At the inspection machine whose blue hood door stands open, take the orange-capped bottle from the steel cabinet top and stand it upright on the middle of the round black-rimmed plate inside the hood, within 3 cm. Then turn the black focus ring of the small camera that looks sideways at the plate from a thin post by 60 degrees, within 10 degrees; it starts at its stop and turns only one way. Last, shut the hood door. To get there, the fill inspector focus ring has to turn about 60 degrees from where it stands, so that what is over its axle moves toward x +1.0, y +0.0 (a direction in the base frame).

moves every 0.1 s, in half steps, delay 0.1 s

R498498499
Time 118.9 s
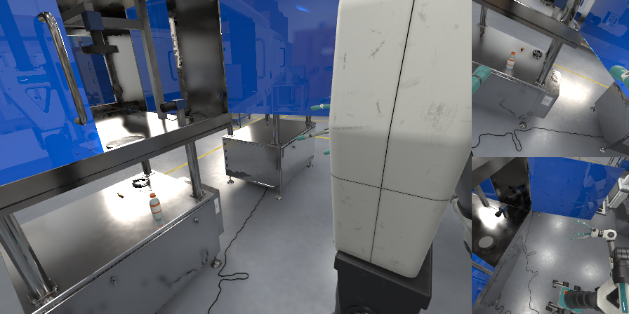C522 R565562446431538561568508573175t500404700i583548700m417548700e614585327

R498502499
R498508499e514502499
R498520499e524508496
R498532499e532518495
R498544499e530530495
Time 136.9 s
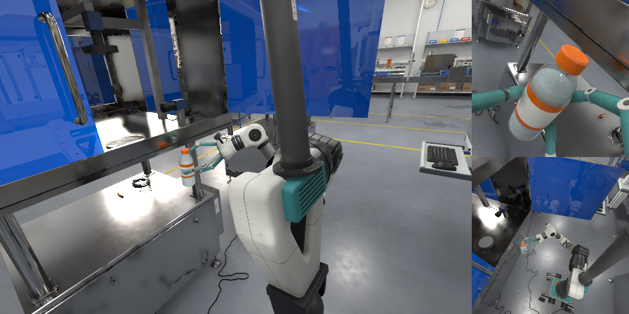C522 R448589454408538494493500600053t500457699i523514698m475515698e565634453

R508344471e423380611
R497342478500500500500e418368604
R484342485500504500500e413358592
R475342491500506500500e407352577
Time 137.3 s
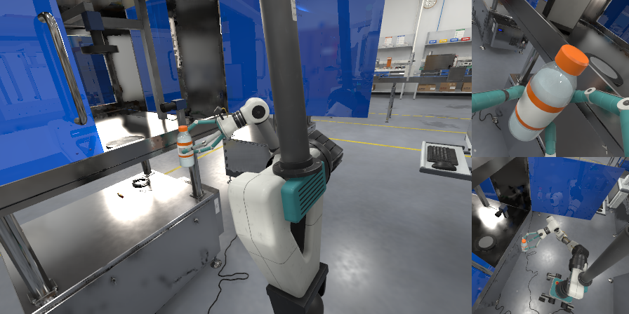C522 R450569450408539491490500600053t500457699i523514698m475515698e554616471

R463344499500510500500e406352561
R450348506500512500500e404356545
R429362515500516500500e406366528
R411378523500518500500e409382513
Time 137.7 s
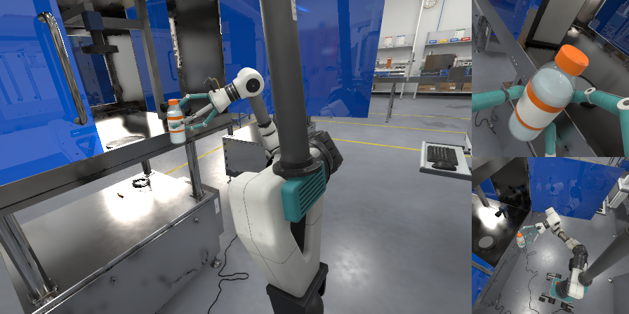C522 R446545450408539494494500600053t500457699i523514698m475515698e538592482

R391408536502522500500e416408501
R377436545502524500500e424434491
R369470553502524500500e435460486
R366496558502524500500e443482483
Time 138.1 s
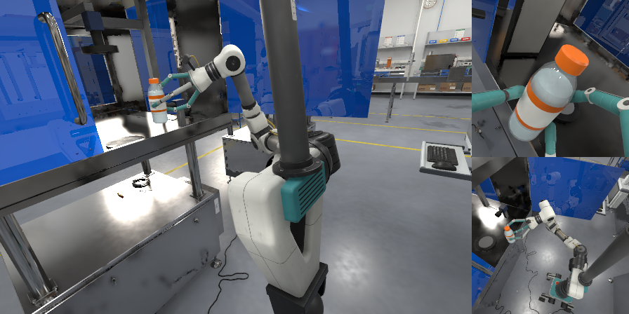C522 R432528455409540503504500600053t500457699i523514698m475515698e523575483

R367518562501524498500e448498481
R369532562501524498500e450506479
R378536557502522500500e456510480
R393536550502520500500e460512481
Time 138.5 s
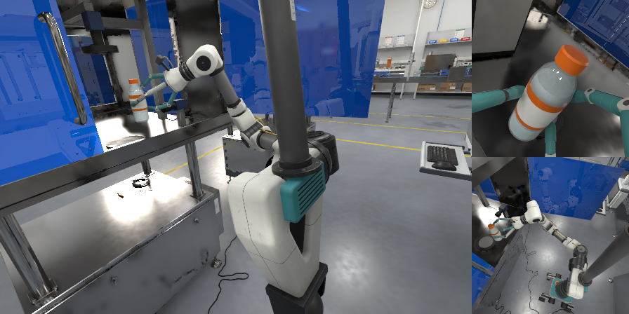C522 R411527465411542515516500599053t500457699i523514698m475515698e514571480

R415530541502514500500e467510483
R437522529500512500500t499533492i499480496m511477493
R463512517
R481504508
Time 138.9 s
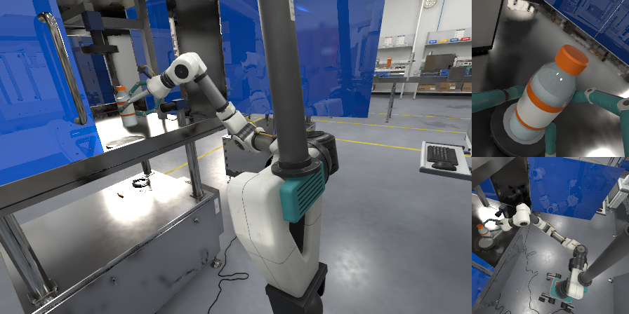C522 R394533475413543524526499596053t500457698i524513698m475515698e507572478

hold
hold
hold
hold
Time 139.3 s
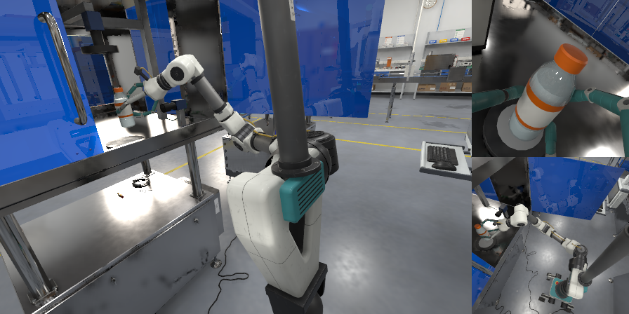C522 R391534477414543526528499596053t500456698i524513698m476515698e506572477

hold
hold
R501496494
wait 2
R486512501
R471530507499500502500
R456550514
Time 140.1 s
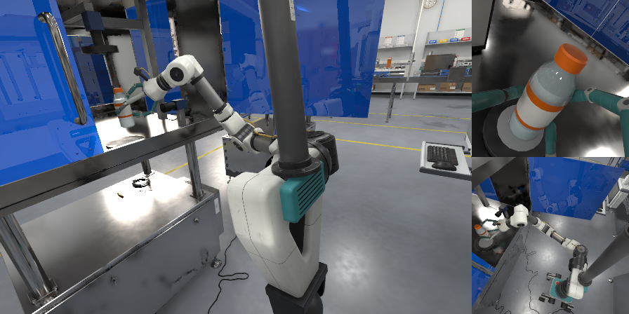C522 R390535477413543526528499596053t500456698i524513698m476515698e506572477

R450562516499500502500
R462562511499500502500
R479554505
R492542500
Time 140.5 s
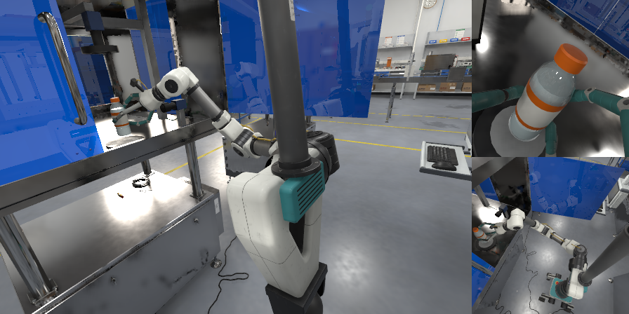C522 R383545479413542525528501596053t500456698i524513698m476515698e506578476

R500530498e510532498
R501518496
R501510496t499526495i496492498m510488497
R501502496t500509499i500495499m502494499
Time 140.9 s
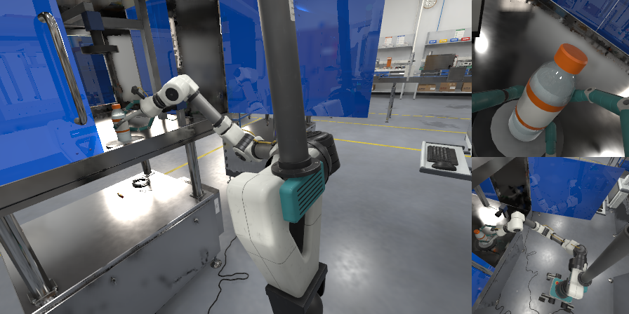C522 R383550480413542525528501596053t500456698i524513698m476515698e507583475

Rt500499500i500499500m499499500
Rt500498500i501499500m498499500
Rt500498500i502500500m498500500
Rt500498500i503500500m497500500
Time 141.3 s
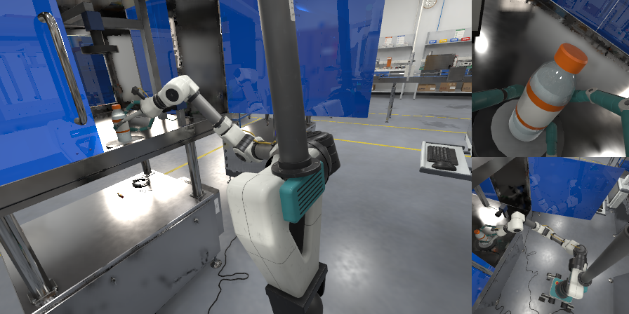C522 R383550480413542525528501596057t500454698i525515698m475516698e507583475

Rt500495500i508503500m492503500
Rt500490501i519510501m483509501
Rt500493501i517510501m485508501
Rt500498501i510506501m491505501
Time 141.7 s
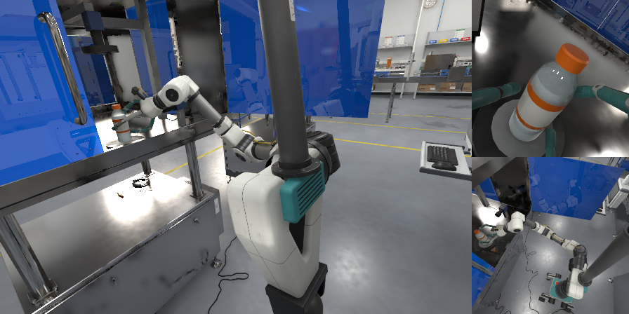C522 R383550480413542525528501596082t500446699i539522699m462522699e507583475

Rt500503500i502502500
Rt500504500
Rt500504500i499500500m499500500
Rt500502500
hold
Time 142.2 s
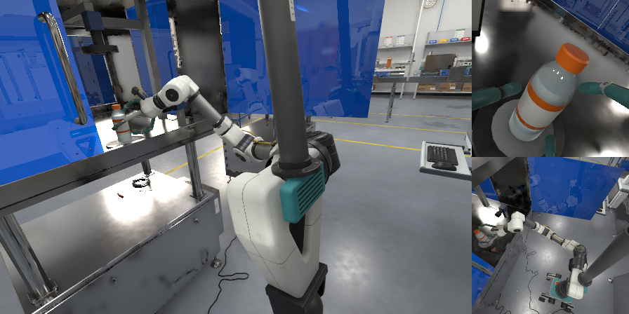C522 R383550480413542525528501596088t500449699i544525699m457525699e507583475

hold
R505492495t500495500i505503500m495503500
R513484493t500492500i507504500m493504500
R530474487t500493500
R549462482i503502500
R574450481500502502500
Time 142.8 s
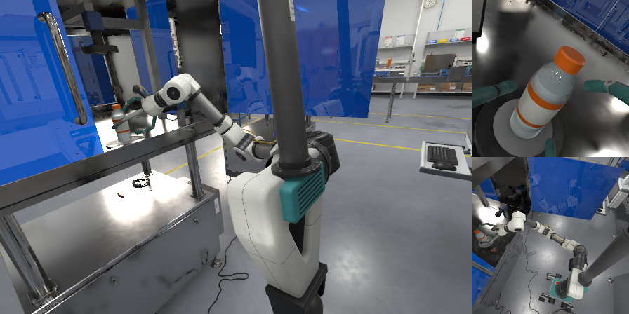C522 R385548479413542525528501596103t500442699i550529699m450529699e508583476

R593442486501504504500t500503500i497498500m503498500
R600444514505510511500t500505500i495497500m505497500e561500525
R595452545509518520500t500507500i493496500m507496500e576518525
R585470574512524526500t500505500e585536521
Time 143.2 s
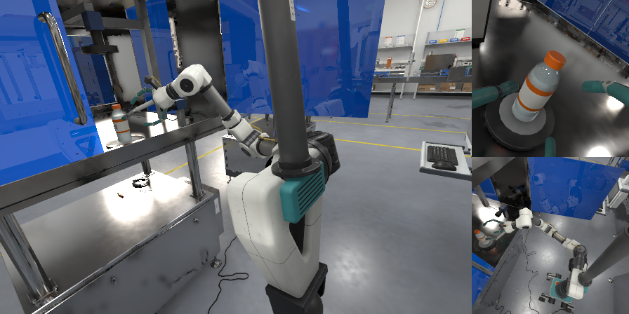C522 R399540479412538528531501595095t500446699i547527699m454527699e514580479

R579482590513530528500t500507500i494497500m506497500e592544517
R582490594512532526500t500511500i491495500e594544515
R586496587511534522500t500505500i496498500m504497500e593538511
R585500574510532516500t500505500i496497500m504497500e584530509
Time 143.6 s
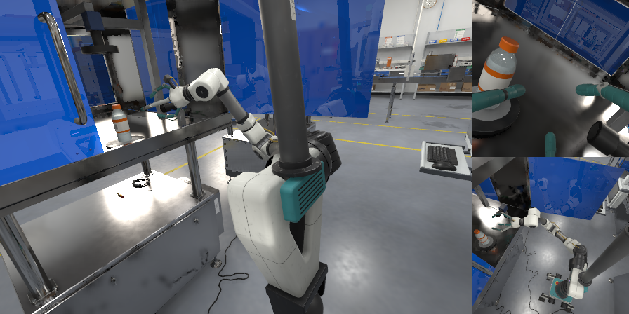C522 R412536494413524544545500589076t500457699i538522699m460523699e527586482

R578502562509528510500i498498500m504498500e573522505
R562504545506522507500t500504500i496497500m504498500
R547502534503518503500t500512498i484491497m515492498
R529502518t500501500i499500500m501499500
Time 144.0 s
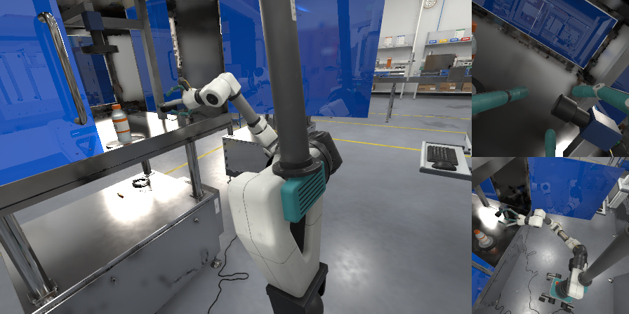C522 R424537504419516557557500582066t500461699i534519699m465520699e539590483

Rt500496501i504503501
hold
Rt500498500
hold
